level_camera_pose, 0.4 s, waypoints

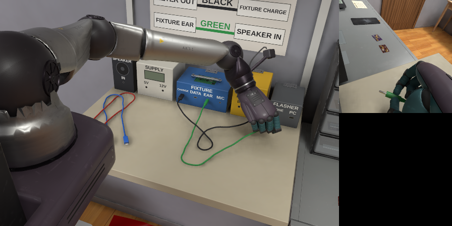R 283 542 738, 35 93 13, 34 0 -94, 0, tips 18 35 106, 19 54 108, 6 45 63, -10 42 57, -22 41 51. Base. Camera 579, 1 55 83, 100 -1 0
R571636435535593513534500406000t500500500i500500500m500500500r500500500l500500500 B500500500

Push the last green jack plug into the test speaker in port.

R563632438542589518539500408000t500506497i501492496m500499500r500501499
